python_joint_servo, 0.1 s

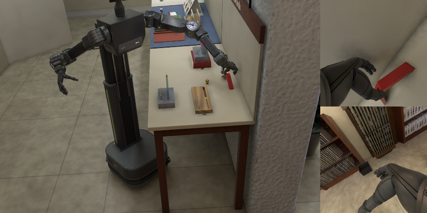R joints -55 18 82 135 80 -60 73, 234 -511 314, 79 39 -47, 27 -91 -30, 81, tips 13 -10 103, 18 89 104, 3 90 105, -11 90 102, -24 88 86. L joints 76 41 -112 49 56 -75 74, 558 506 97, -41 26 -87, -53 -85 0, 50, tips 12 -8 105, 20 -71 105, 6 -71 106, -8 -33 55, -18 -33 50. Torso joints 868. Base. Camera 1879 -1162 1246, -66 51 -55, 65 76 -7
right.servo_j([-0.963, 0.316, 1.426, 2.351, 1.398, -1.049, 1.277])
right.gripper.move(0.081)
right.move_thumb(0.013, -0.010, 0.103)
right.move_index(0.018, 0.089, 0.104)
right.move_middle(0.003, 0.090, 0.105)
right.move_ring(-0.011, 0.090, 0.102)
right.move_little(-0.024, 0.088, 0.086)
left.servo_j([1.332, 0.708, -1.952, 0.862, 0.970, -1.306, 1.300])
left.gripper.move(0.050)
left.move_thumb(0.012, -0.008, 0.105)
left.move_index(0.020, -0.071, 0.105)
left.move_middle(0.006, -0.071, 0.106)
left.move_ring(-0.008, -0.033, 0.055)
left.move_little(-0.018, -0.033, 0.050)
torso.move(0.868)
base.move(0.000, 0.000, 0.000)

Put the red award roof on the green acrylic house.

left.servo_j([1.298, 0.704, -1.950, 0.843, 0.963, -1.279, 1.319])
